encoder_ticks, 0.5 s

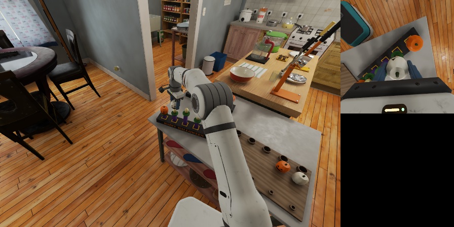R joints -42 51 60 0 69 73, 581 460 181, 1 0 -100, 52 85 0, 54. Torso joints 551. Base. Camera -4 188 745, 63 33 -71, 46 -89 0
1575,2628,2732,2043,2828,2880,54,551,0,0,2048

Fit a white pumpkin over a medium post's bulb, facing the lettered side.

1575,2644,2748,2043,2797,2880,52,551,0,0,2048
